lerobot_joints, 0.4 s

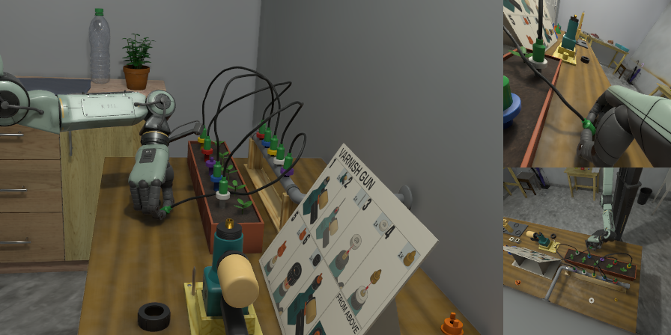R joints -76 16 75 -37 -106 130, 327 407 6, 19 10 -98, 57 -82 2, 4, tips 23 39 128, 24 71 129, 8 53 87, -13 49 78. Torso joints 726. Base. Camera 1332 -272 564, -69 64 -33, 66 74 7
{"j1.pos": -76.0, "j2.pos": 15.7, "j3.pos": 74.5, "j4.pos": -37.2, "j5.pos": -106.3, "j6.pos": 129.7, "grip.pos": 3, "thumb_x.pos": 22.5, "thumb_y.pos": 38.8, "thumb_z.pos": 127.7, "index_x.pos": 24.3, "index_y.pos": 71.0, "index_z.pos": 129.4, "middle_x.pos": 8.4, "middle_y.pos": 52.5, "middle_z.pos": 87.5, "ring_x.pos": -13.4, "ring_y.pos": 48.8, "ring_z.pos": 77.9, "t1.pos": 725.8, "forward.pos": 0.0, "left.pos": 0.0, "turn_left.pos": 0.0}

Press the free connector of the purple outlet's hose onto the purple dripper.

{"j1.pos": -76.0, "j2.pos": 15.7, "j3.pos": 74.5, "j4.pos": -37.2, "j5.pos": -106.3, "j6.pos": 129.7, "grip.pos": 0, "thumb_x.pos": 24.6, "thumb_y.pos": 54.2, "thumb_z.pos": 121.4, "index_x.pos": 27.2, "index_y.pos": 57.6, "index_z.pos": 123.0, "middle_x.pos": 8.3, "middle_y.pos": 52.5, "middle_z.pos": 81.1, "ring_x.pos": -13.4, "ring_y.pos": 48.8, "ring_z.pos": 72.8, "t1.pos": 725.8, "forward.pos": -0.1, "left.pos": 0.0, "turn_left.pos": 0.0}
